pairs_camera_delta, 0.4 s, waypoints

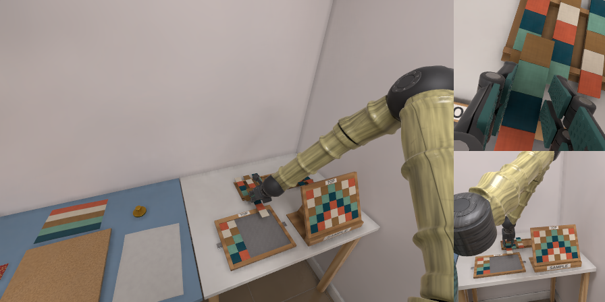R 147 224 951, -17 39 91, 95 -18 25, 37. Base. Camera 802, 0 -83 -56

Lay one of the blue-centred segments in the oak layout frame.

position x=-43 y=+68 z=-87 rotation rx=-0.3 ry=-0.7 rz=+0.0 grip=-7 | base forward=+0 left=+0 turn_left=+0.0
